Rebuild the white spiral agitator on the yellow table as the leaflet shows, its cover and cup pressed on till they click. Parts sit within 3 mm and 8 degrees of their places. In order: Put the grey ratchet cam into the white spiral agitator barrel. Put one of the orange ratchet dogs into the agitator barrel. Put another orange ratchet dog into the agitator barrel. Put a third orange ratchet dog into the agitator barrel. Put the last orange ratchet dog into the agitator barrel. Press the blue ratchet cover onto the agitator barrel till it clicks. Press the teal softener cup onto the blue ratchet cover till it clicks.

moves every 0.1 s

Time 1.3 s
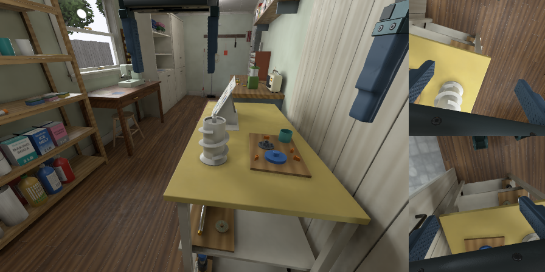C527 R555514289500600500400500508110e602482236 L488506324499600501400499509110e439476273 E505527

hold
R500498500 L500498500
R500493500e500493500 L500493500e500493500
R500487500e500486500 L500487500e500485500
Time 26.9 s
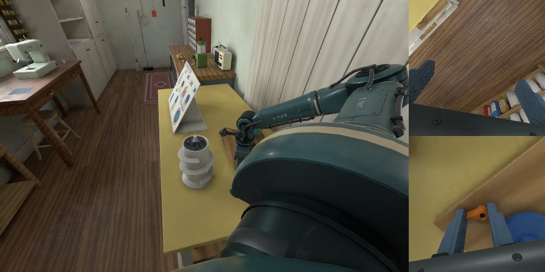C539 R535631368501600500529500596029e587534332 L415502276499600500435499424110e428472206 E450538

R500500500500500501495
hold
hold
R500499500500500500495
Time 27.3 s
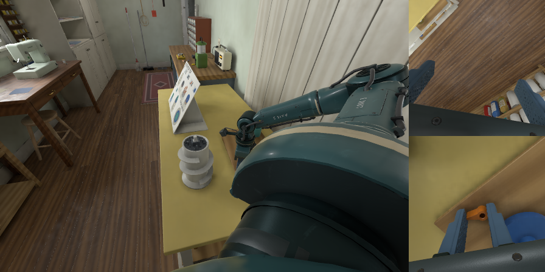C539 R535631368500600500529500596027e587533332 L415502276499600500435499424110e428472206 E450538

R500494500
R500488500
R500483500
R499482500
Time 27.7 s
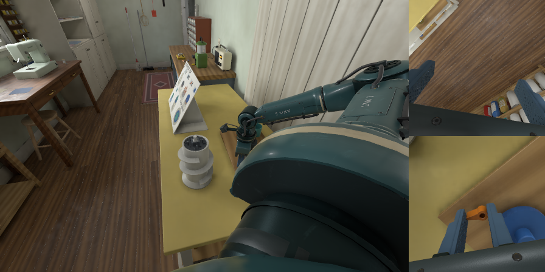C539 R535625368500600500529500596028e588531330 L415502276499600500435499424110e428472206 E450538

R499489500
hold
hold
R500500500
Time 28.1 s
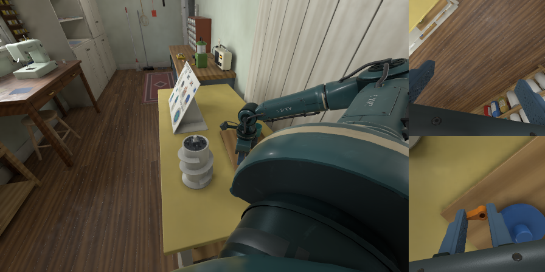C539 R535623368500600500529500596027e589530330 L415502276499600500435499424110e428472206 E450538

R500498500
R499490500
R497481499
R489472497499499500500
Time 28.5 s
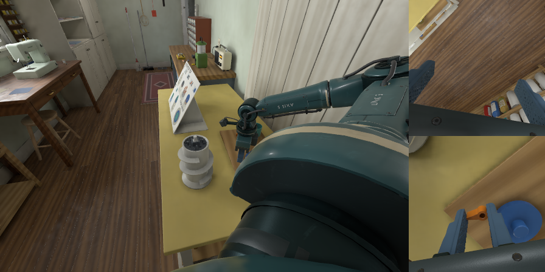C539 R534618367500600500528500596027e590529328 L415502276499600500435499424110e428472206 E450538

R480464495499498500500
R472457493500496500500
R467452491500494500500
R463448490499492500500
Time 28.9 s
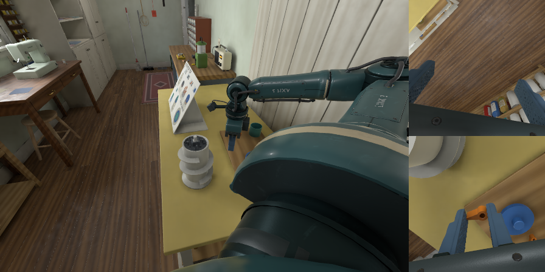C539 R522598364500600501522500598027e589530329 L415502276499600500435499424110e428472206 E450538

R461449490499491500500
R457454489499490499500
R455461488499489499500e461530534
R456473488500489500500e457525531
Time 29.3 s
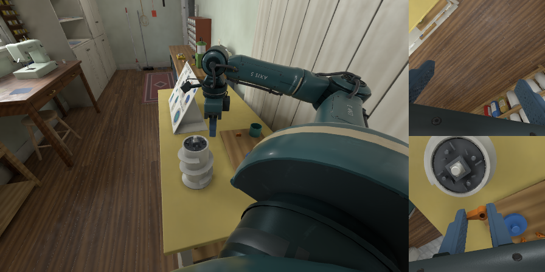C539 R504580360500600500506500600027e578542340 L415503276499600500435499424110e428472206 E450538

R458485489500490500500e457519525
R461495490500492500500
R464503491499494500500
R474512493
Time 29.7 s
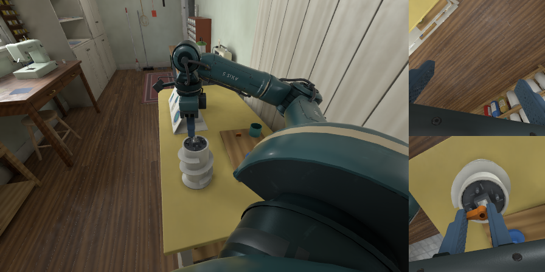C539 R488578355501600500496501600027e560548349 L415502276499600500435499424110e428472206 E450538

R486517496500498500500
R495516499
R499512499500500501500
R500507500
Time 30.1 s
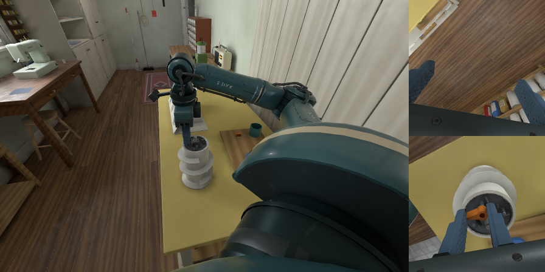C539 R486584355500600500495500600027e558551350 L415502276499600500435499424110e428472206 E450538

hold
hold
hold
R500503500500501500500
R500507501
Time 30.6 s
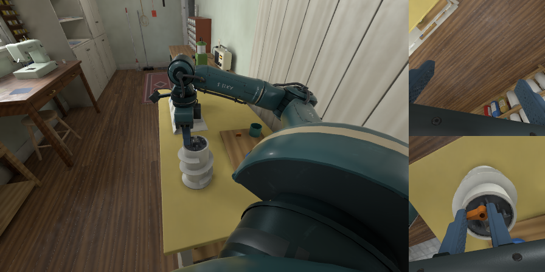C539 R486585355500600500496500600027e558551350 L415502276499600500435499424110e428472206 E450538

R500509501
R500509500
R500509500
R500507500
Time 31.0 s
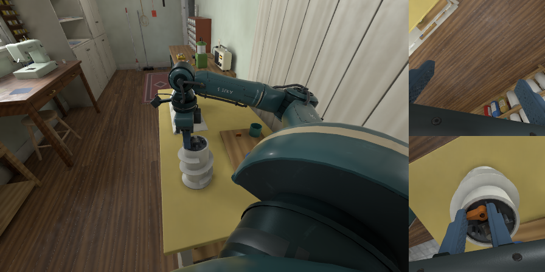C539 R486589355500600500496500600027e559552349 L415502276499600500435499424110e428472206 E450538

R500504500
hold
hold
R500500500500500500510
R500500500500501500507
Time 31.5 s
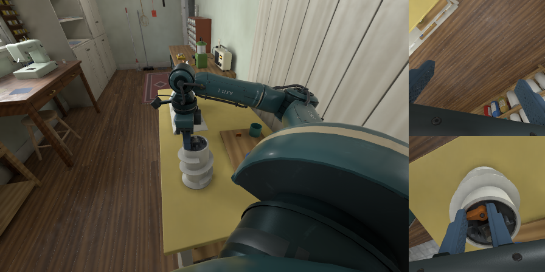C539 R486590355500600500496500600027e559552349 L415502276499600500435499424110e428472206 E450538

hold
hold
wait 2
R500498500
R500490500
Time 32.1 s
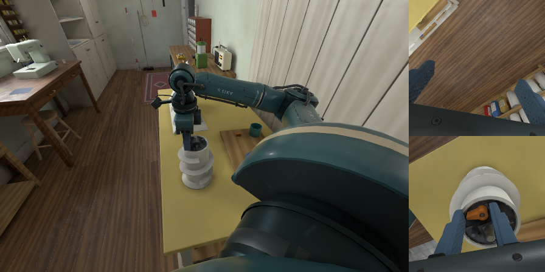C539 R486590355500600500497500600034e559552349 L415502276499600500435499424110e428472206 E450538

R500482500500500500505
R503478502
R509480504
R519486510500501500500
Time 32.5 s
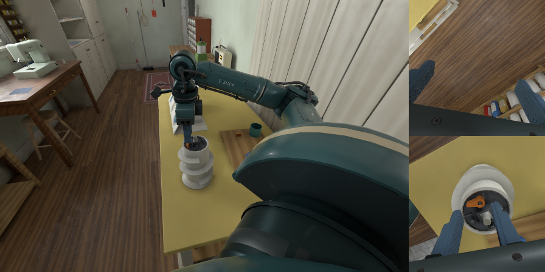C539 R487581356500600500497500600039e559550350 L415502276499600500435499424110e428472206 E450538

R529493514500502500500
R532500515500503500500
R532505515500504500500
R537511519501506500500
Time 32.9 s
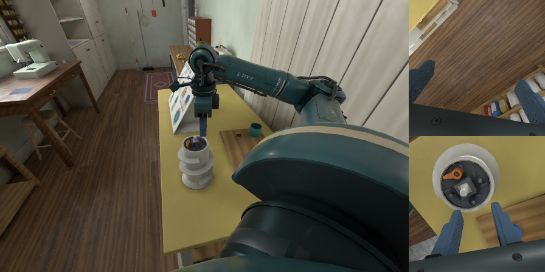C539 R500581362500600500501500600039e571545344 L415502276499600500435499424110e428472206 E450538

R544518522501508500500
R550524524500509500500
R552527525500510500500
R554529526501511499500
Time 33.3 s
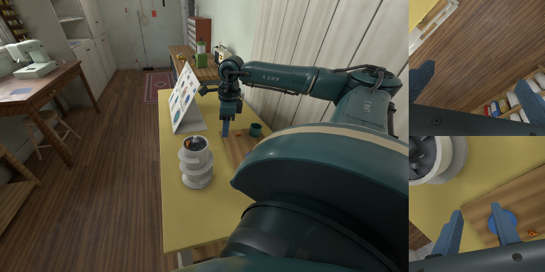C539 R521591372500600500514500599039e586535333 L415502276499600500435499424110e428472206 E450538

R553530526501511500500
R553530526500511500500
R554530526500511500500e507495491
R554531526501510500500e504501496
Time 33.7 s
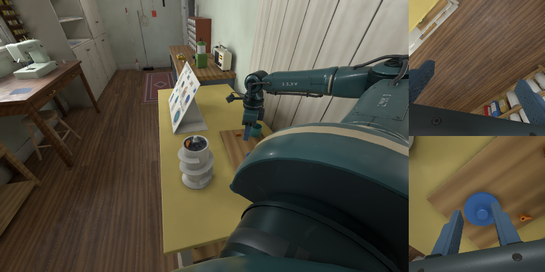C539 R544604383500600499530501595039e591529327 L415502276499600500435499424110e428472206 E450538

R553530526501509499500
R550528524501508499500
R545526521501506500500
R538523518501504500500
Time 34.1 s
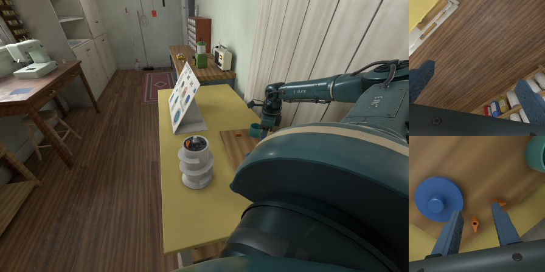C539 R565617394500600500541500591039e590531329 L415502276499600500435499424110e428472206 E450538

R528519514
R516516509500501499500
R507513504
R502507501
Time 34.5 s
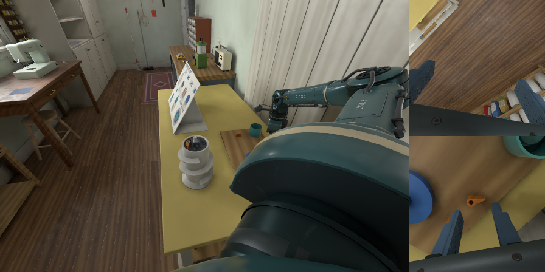C539 R573623398500600500543500590039e587535332 L415502276499600500435499424110e428472206 E450538

R500502500
hold
hold
R499506500500498500500
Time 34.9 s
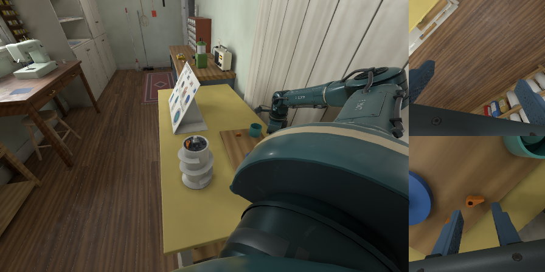C539 R574625398500600500543500590039e587535332 L415502276499600500435499424110e428472206 E450538

R499511500500497500500
R499514500500497500500
R499513500
R498510500500498500500
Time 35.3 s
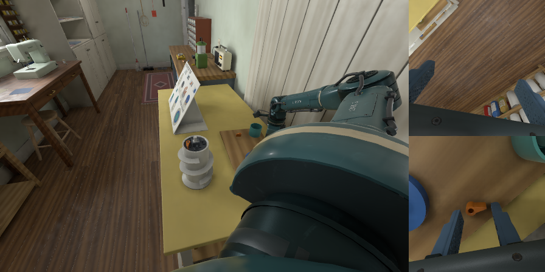C539 R573630398500600500539500592039e586537334 L415502276499600500435499424110e428472206 E450538

R500506500
R500503500
hold
hold
R500500500500500500495
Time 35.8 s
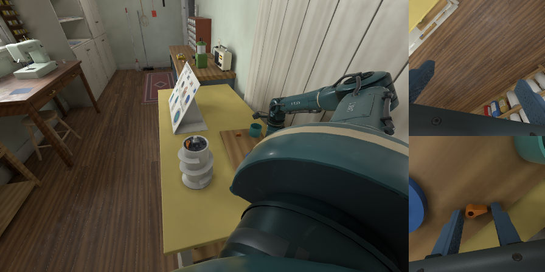C539 R573632398500600500539500592039e585538334 L415502276499600500435499424110e428472206 E450538

hold
R500500500500500500495
hold
R500500500500500500495
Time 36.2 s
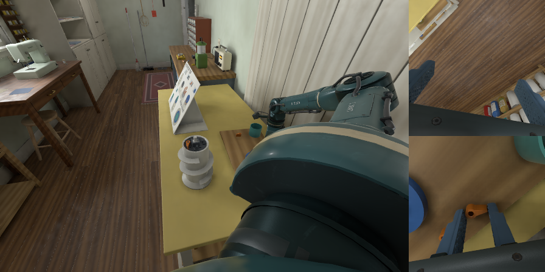C539 R573632398500600500539500592031e585538334 L415502276499600500435499424110e428472206 E450538

hold
R500500500500500500495
hold
R500499500500500500495
R500494500
R500488500
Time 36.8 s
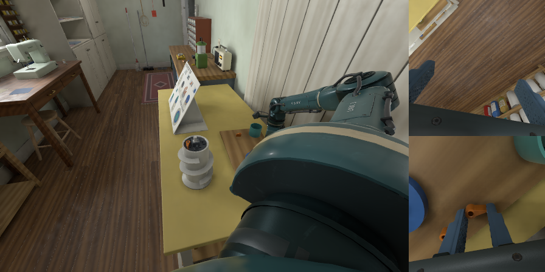C539 R573631398500600500539500592027e586537334 L415502276499600500435499424110e428472206 E450538

R500483500
R500482500
R500489500
R500496500
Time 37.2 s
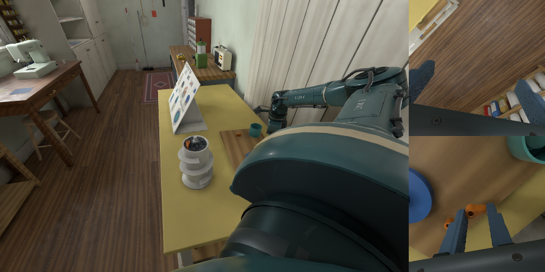C539 R573624398500600500539500592027e587535332 L415502276499600500435499424110e428472206 E450538

hold
hold
R493496496
R485491493
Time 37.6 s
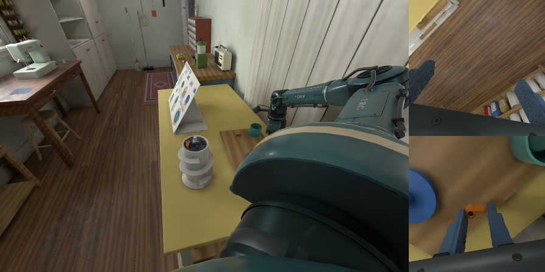C539 R571623397501600500538500592027e588534332 L415502276499600500435499424110e428472206 E450538

R477485489500498500500
R470481485500496501500
R462476481500495501500
R456472479499493500500e505495493
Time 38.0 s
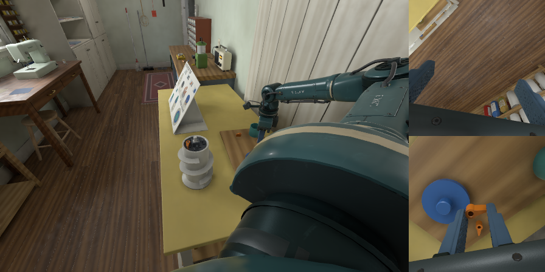C539 R557614390500600501533499594027e590530328 L415502276499600500435499424110e428472206 E450538

R453470477499491500500e503499496
R452470477499490500500e501501499
R451469476499490500500e497503504
R451470477499489501500e494507508
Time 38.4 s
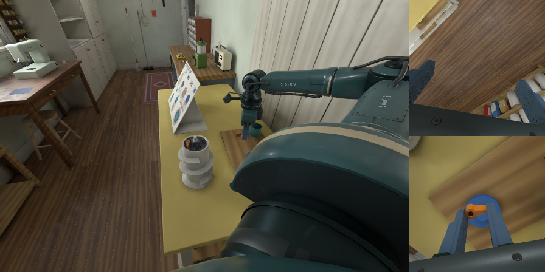C539 R536599380501600501518499598027e590530328 L415502276499600500435499424110e428472206 E450538

R452470477499489501500e491512512
R452470477499490500500
R453471477499491500500
R454474477499491500500
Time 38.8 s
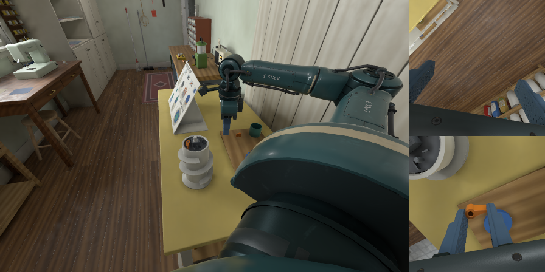C539 R518588371500600500505500600027e585536335 L415502276499600500435499424110e428472206 E450538

R458477480500493500500
R464481483500495500500
R471487485499496500500
R478494489
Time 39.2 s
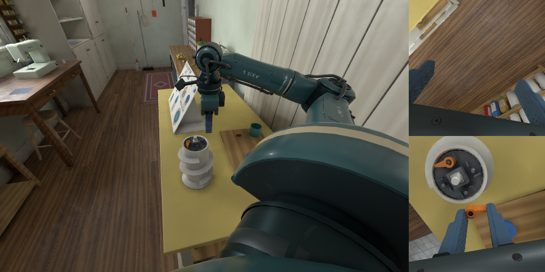C539 R503579363500600500497500600027e573544343 L415502276499600500435499424110e428472206 E450538

R486504494
R494512498
R499514499500500501500
R500511499
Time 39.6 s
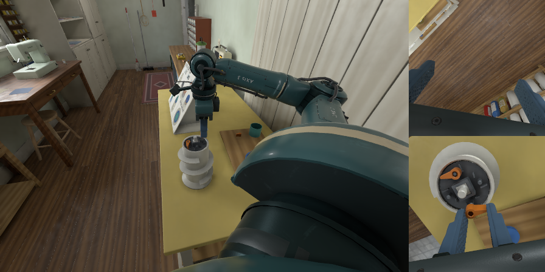C539 R499583362500600500496500600027e570546345 L415502276499600500435499424110e428472206 E450538

R501506500
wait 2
R500500500
R500501500
R500504500500499500500
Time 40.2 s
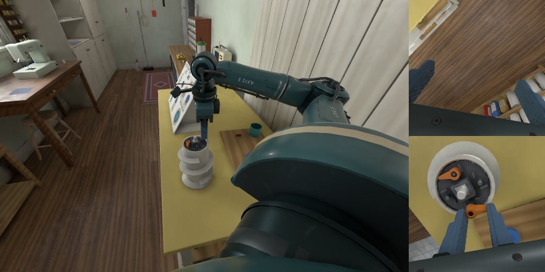C539 R499585362500600500496500600027e571546344 L415502276499600500435499424110e428472206 E450538

R500507500500498500500
R500509500
R500510500
R500509500
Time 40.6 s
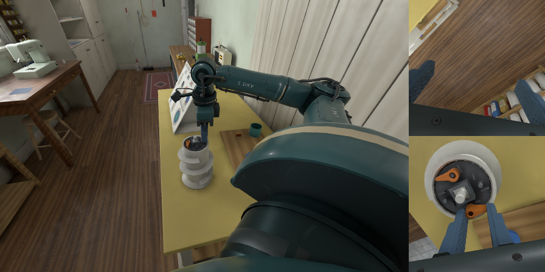C539 R499588362500600500494500600027e572546344 L415502276499600500435499424110e428472206 E450538

R500507500
R500504500
hold
hold
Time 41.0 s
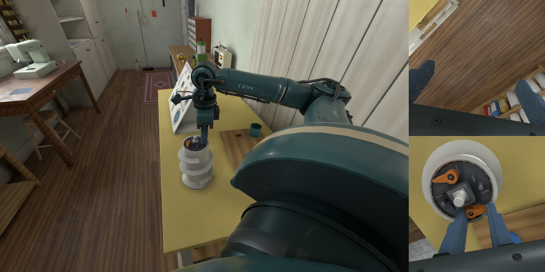C539 R499590362500600500494500600027e572546344 L415502276499600500435499424110e428472206 E450538

R500501500500500499510
R500501500500500499507
hold
hold
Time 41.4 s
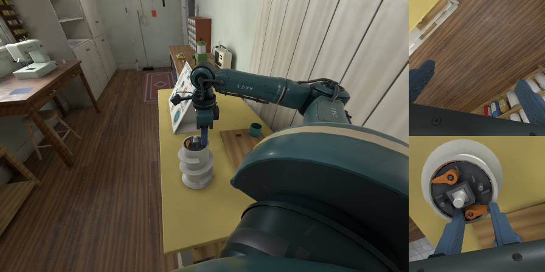C539 R499590362500600500494500600034e572546344 L415502276499600500435499424110e428472206 E450538

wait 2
R500499500
R500492500
R500485500
R503485504
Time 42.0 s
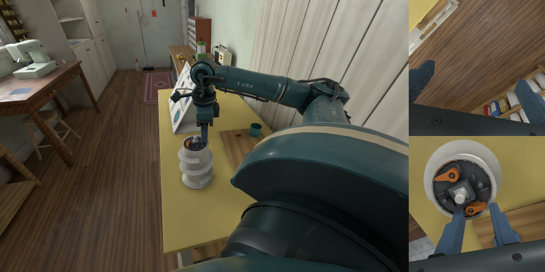C539 R499587362500600500494500600034e571546344 L415502276499600500435499424110e428472206 E450538

R507489510500501501505
R514494519500506501500
R519498526500512500500
R520505528500516500500
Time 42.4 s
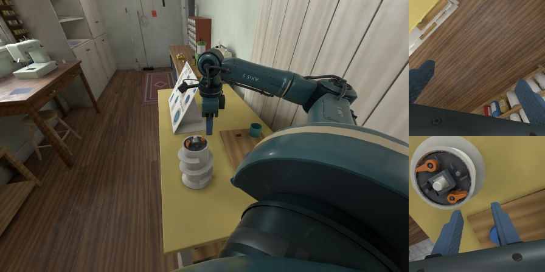C539 R505584369500600500503500600039e574544343 L415502276499600500435499424110e428472206 E450538

R520511528500518501500
R522516529501520501500
R523518530501523501500
R522520530501524501500
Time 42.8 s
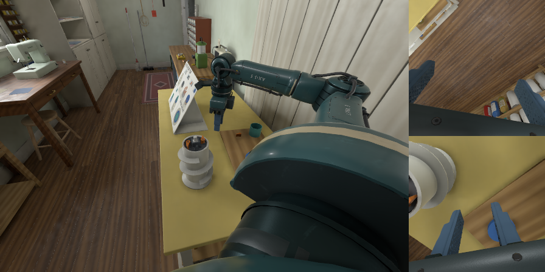C539 R514590382498600500533500594039e578542340 L415502276499600500435499424110e428472206 E450538

R522522530501525501500
R521522530501525501500
R521522530501525501500
R521523529502524501500
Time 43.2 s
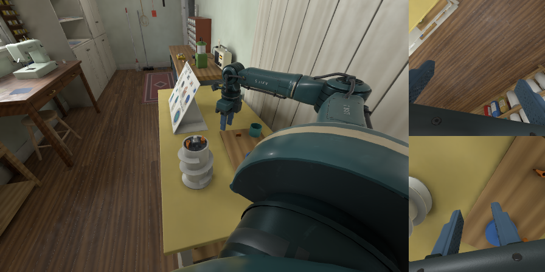C539 R523600394497600502565501576039e578542340 L415502276499600500435499424110e428472206 E450538

R523524530502525501500
R523524531502524500500
R524526534502524500500
R525527535502523500500
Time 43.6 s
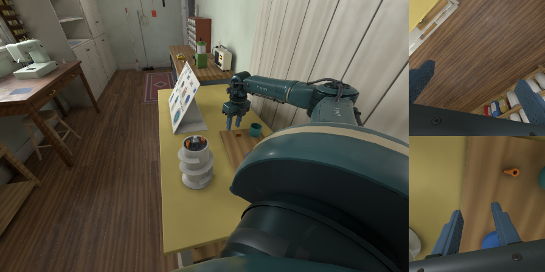C539 R533611408498600505588500547039e575546342 L415502276499600500435499424110e428472206 E450538

R525527534501520500500
R521523529501514500500e479513509
R516519522501508500500e481509507
R509515514e485508505
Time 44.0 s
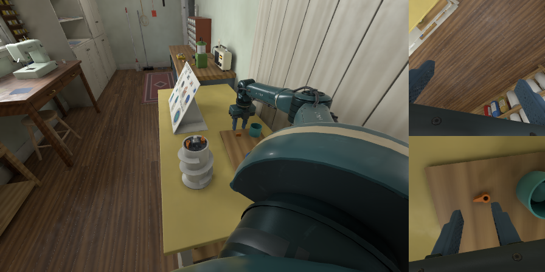C539 R542621420498600506597500525039e566553346 L415502276499600500435499424110e428472206 E450538

R504513506e491509502
R500507502501500500500
R500503500
hold
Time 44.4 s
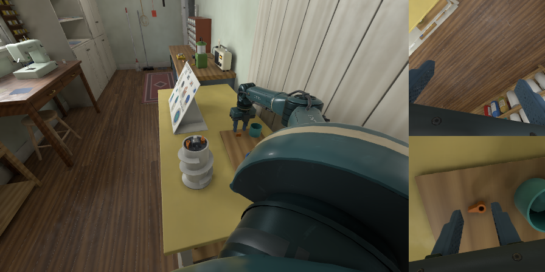C539 R543625422498600507597500525039e563555347 L415502276499600500435499424110e428472206 E450538

hold
R499505500
R499510499
R499513499
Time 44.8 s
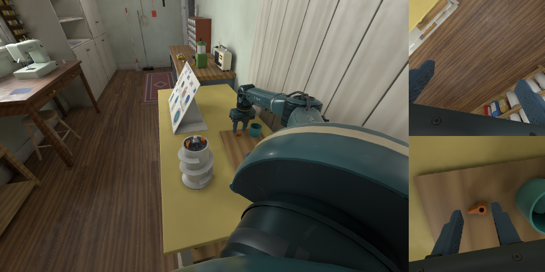C539 R543627422498600507597500525039e563556347 L415502276499600500435499424110e428472206 E450538

R500512499
R500509500
R500506500
hold
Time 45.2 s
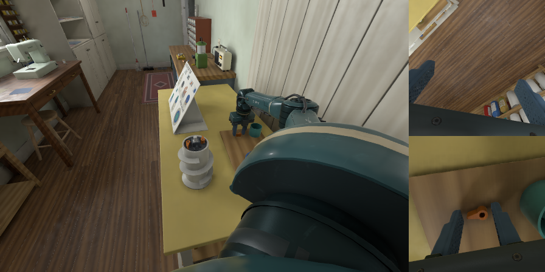C539 R543631422498600507597500525039e562558347 L415502276499600500435499424110e428472206 E450538

hold
R500500500500500500495
hold
R500500500500500500495
